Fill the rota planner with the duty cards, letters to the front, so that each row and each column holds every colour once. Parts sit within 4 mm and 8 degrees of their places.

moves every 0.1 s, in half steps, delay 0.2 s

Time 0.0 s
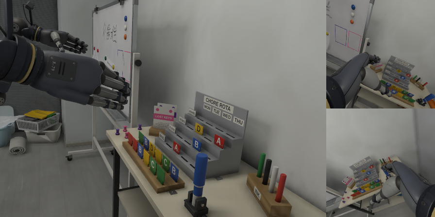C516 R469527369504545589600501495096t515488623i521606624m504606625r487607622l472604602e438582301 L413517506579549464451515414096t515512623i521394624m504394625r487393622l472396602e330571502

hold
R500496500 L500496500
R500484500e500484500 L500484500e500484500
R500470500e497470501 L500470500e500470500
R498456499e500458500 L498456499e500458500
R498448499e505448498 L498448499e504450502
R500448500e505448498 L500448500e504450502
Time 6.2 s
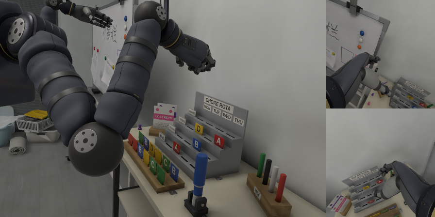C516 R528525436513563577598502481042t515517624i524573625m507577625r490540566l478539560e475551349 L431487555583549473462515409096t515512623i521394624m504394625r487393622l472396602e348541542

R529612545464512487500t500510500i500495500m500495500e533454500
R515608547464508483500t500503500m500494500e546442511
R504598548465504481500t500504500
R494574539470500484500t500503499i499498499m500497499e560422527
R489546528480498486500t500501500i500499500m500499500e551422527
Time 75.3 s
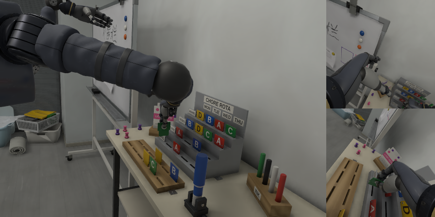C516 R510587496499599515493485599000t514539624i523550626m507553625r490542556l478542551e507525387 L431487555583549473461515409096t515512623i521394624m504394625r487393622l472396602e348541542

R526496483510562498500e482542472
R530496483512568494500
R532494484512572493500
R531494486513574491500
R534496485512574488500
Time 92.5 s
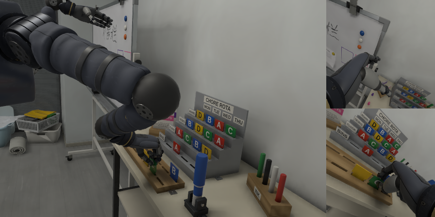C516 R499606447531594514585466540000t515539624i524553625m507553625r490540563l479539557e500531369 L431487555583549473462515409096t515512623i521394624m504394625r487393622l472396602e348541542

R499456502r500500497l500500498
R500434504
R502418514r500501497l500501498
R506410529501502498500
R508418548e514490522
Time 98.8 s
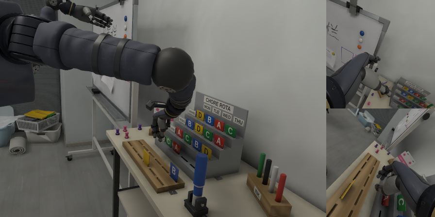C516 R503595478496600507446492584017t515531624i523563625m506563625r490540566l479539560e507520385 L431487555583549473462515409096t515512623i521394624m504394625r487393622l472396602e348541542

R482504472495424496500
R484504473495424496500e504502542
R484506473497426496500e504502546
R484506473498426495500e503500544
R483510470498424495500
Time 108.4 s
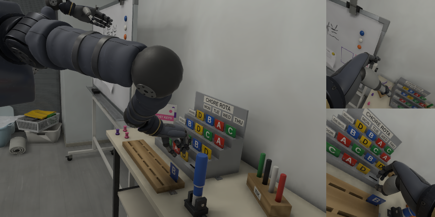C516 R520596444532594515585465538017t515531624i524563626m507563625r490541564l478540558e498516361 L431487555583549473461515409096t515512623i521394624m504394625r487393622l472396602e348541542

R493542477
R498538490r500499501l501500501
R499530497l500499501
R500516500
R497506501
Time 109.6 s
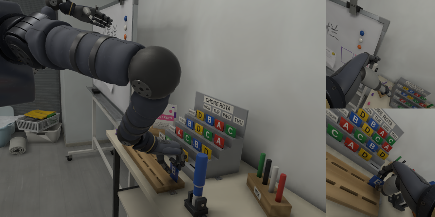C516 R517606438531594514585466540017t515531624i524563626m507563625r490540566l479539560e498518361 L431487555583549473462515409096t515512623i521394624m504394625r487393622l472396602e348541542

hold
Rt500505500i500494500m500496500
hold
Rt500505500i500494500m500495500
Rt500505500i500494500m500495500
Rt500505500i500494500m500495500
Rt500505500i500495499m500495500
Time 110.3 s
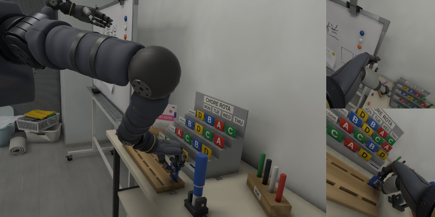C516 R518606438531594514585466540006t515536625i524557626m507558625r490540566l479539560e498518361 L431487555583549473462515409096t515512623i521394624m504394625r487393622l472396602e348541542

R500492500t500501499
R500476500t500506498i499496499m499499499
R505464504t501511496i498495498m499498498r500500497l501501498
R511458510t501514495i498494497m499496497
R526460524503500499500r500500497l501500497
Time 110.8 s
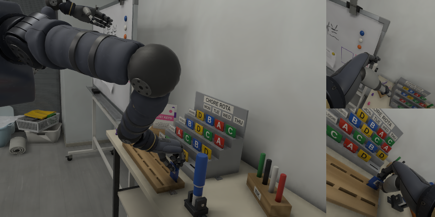C516 R518603438531594514585466540000t515538625i524552626m506554625r490540566l479539560e498516360 L431487555583549473462515409096t515512623i521394624m504394625r487393622l472396602e348541542

R545464541504500497500i498494498m500495498r500500497l501500497
R556474551502500496500
R556488551502502496500r500500497l500500498
R545502541l500500498
R530512525r500501497l500500498
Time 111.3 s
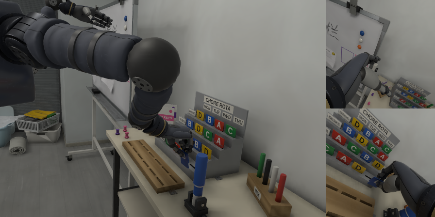C516 R528594447533593515585464539000t515540624i523552626m507554625r490540561l479539555e499517362 L431487555583549473462515409096t515512623i521394624m504394625r487393622l472396602e348541542

R517514510501500498500
R505508503r500501498l500501498
R500502500
hold
Rr499501499l500501499
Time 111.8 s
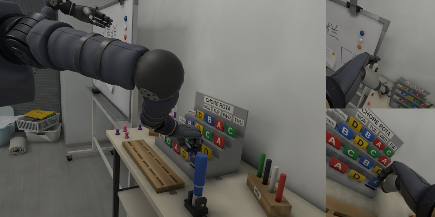C516 R534596452534593516585463538000t515540624i523552626m507554625r490541557l479540552e500520365 L431487555583549473462515409096t515512623i521394624m504394625r487393622l472396602e348541542

hold
hold
R498500499r500502499l500501500
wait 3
R497504501500510500500
R497508501500518500500e509512522
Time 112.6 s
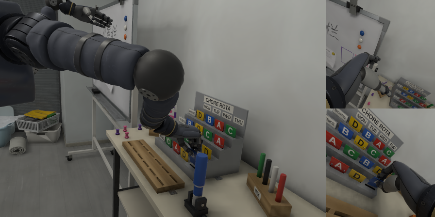C516 R534596452534593516584462538000t515540624i523552626m507554625r490543556l478542551e500520365 L431487555583549473462515409096t515512623i521394624m504394625r487393622l472396602e348541542

R497510501
R499510502500504500500
R498514499
R501516498
R505512503
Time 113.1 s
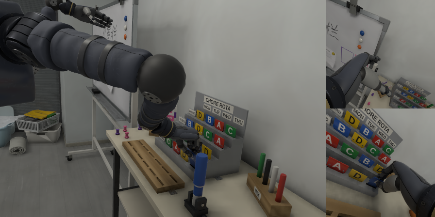C516 R533599452535593513587463531000t515540624i523552626m507554625r490543556l478542551e501522369 L431487555583549473462515409096t515512623i521394624m504394625r487393622l472396602e348541542

R511506505
R513504506
R511508505
R505514503t502511496m499494497
R502518501
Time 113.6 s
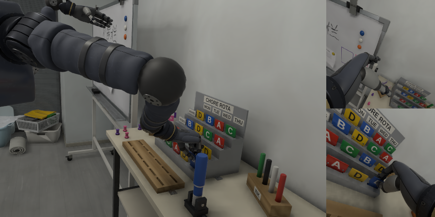C516 R536602453535593513587463531000t515540624i523552626m507554625r490543556l478542551e502524370 L431487555583549473462515409096t515512623i521394624m504394625r487393622l472396602e348541542

R500516500
R500510500
hold
R498502499
hold
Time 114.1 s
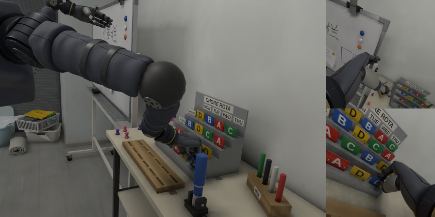C516 R536605453535593513587463531000t515540624i523552626m506554625r490543556l478542551e502525371 L431487555583549473462515409096t515512623i521394624m504394625r487393622l472396602e348541542

hold
Rt501508497i499495498m500495497
R498500499t500503499i500498499m500498499
R496500498t500499500i500501500m500501500
R496496498t500498500i500502500m500502500
R496482498t500496500i500503500m500503500
R496466498501500498500t500495500i500503499m500503499
R489448495504498491500t500488501i500513500m500511500r500498504l501498503
R480436491506496483500t500485501i500517500m500514500l500499503
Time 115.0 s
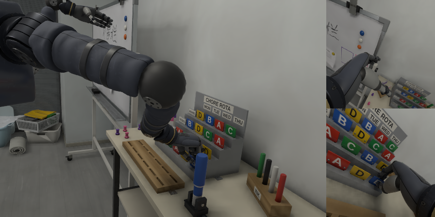C516 R535603453535593513587463531005t515537624i524556626m506558625r490543556l478542551e502524370 L431487555583549473462515409096t515512623i521394624m504394625r487393622l472396602e348541542

R472432489509494476500i500513500r500498507l500499504
R469434485511494472500r500500504
R466436484509494471500r500500504
R466438484511494472500l501498503
R469444485510494474500r500500502
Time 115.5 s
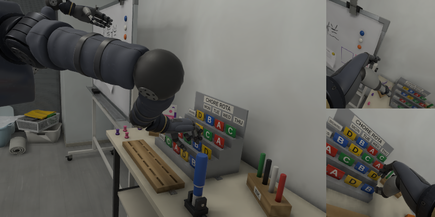C516 R529585450551583521577445531035t514522625i524573626m506572625r490541563l478540556e499518363 L431487555583549473461515409096t515512623i521394624m504394625r487393622l472396602e348541542

R473452487509494480500r500500502l501499503
R478464490506496487500
R484474492r500499501
hold
R498496499
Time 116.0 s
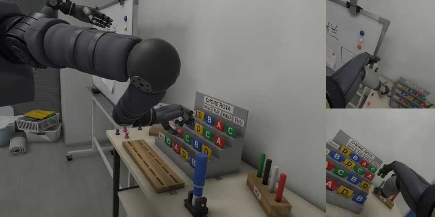C516 R523572447564571530564430530036t514521625i524573626m506572625r490541566l479539559e497514359 L431487555583549473461515409096t515512623i521394624m504394625r487393622l472396602e348541542

hold
R500500500
hold
hold
hold
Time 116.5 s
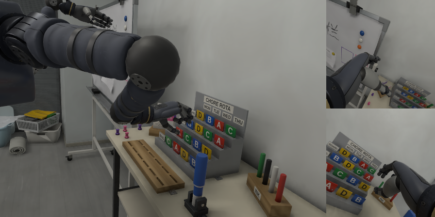C516 R522571447564571530564430530036t514521625i524573626m506572625r490540566l479539559e497514359 L431487555583549473462515409096t515512623i521394624m504394625r487393622l472396602e348541542

hold
hold
hold
hold
hold
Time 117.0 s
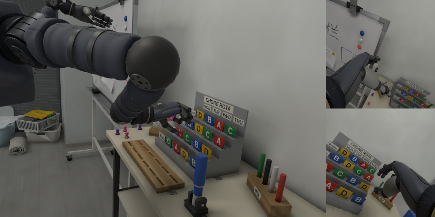C516 R522571447564571530564430530036t514521625i524573626m506572625r490540566l479539559e497514359 L431487555583549473462515409096t515512623i521394624m504394625r487393622l472396602e348541542

done
